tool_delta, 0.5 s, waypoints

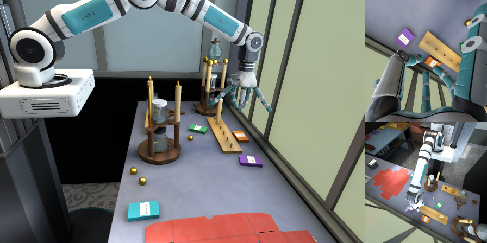R 249 311 814, -1 100 0, 20 0 98, 35, tips 0 -25 146, 112 -36 130, 15 20 147, -15 21 147, -112 -36 130. Base. Camera 531, 2 43 90, 100 -4 0

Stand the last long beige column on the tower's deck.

R500500510500500500499t500500500i502499498m500500500r500500500l499499500 B500500500
